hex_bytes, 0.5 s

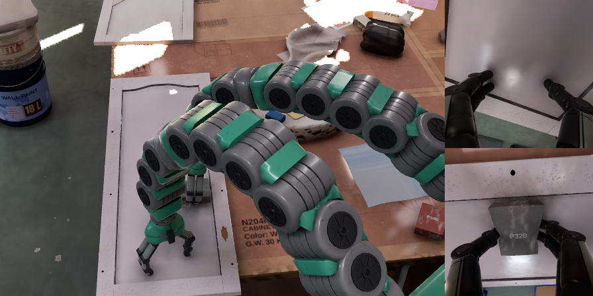R -92 1167 1175, -13 99 -2, 9 -1 -100, 53, tips 0 -36 146, 12 34 147, -12 34 147. L -142 1170 945, -1 100 0, 89 1 46, 84, tips 0 51 146, 12 -50 147, -12 -50 147. Camera 1196, -1 66 76, 100 1 0

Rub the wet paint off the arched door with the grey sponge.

6FD74382A800800800B4180080080080080080080080080080080080080080080053D800800800800800800800800800
